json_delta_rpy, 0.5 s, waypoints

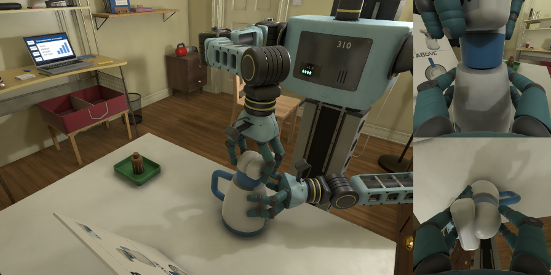R 497 27 184, 0 0 -100, -2 -100 0, 66, tips 19 -47 131, 19 35 131, -19 35 131, -19 -44 131. L 494 27 101, 71 -71 0, -71 -71 -1, 69, tips 19 42 131, 19 -43 131, -19 -56 131, -19 56 131. Base. Camera 882 264 522, -61 -60 -52, -71 71 1

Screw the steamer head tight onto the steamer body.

{"right": {"position": {"x": 4.0, "y": -1.2, "z": -1.1}, "rotation": {"roll": -0.1, "pitch": -0.2, "yaw": -53.5}, "grip": 0.41, "thumb": {"thumb_x": -0.5, "thumb_y": 28.9, "thumb_z": -4.0}, "index": {"index_x": 0.0, "index_y": -38.6, "index_z": -13.3}, "middle": {"middle_x": 0.0, "middle_y": -38.4, "middle_z": -14.1}, "ring": {"ring_x": 0.0, "ring_y": 41.9, "ring_z": -10.0}}, "left": {"position": {"x": 0.6, "y": -0.4, "z": 0.2}, "rotation": {"roll": 0.0, "pitch": 0.1, "yaw": 0.0}, "grip": 0.49, "thumb": {"thumb_x": -0.3, "thumb_y": -27.0, "thumb_z": -3.5}, "index": {"index_x": -1.0, "index_y": 40.9, "index_z": -10.0}, "middle": {"middle_x": -1.0, "middle_y": 38.1, "middle_z": -2.0}, "ring": {"ring_x": -1.0, "ring_y": -35.9, "ring_z": -1.0}}}
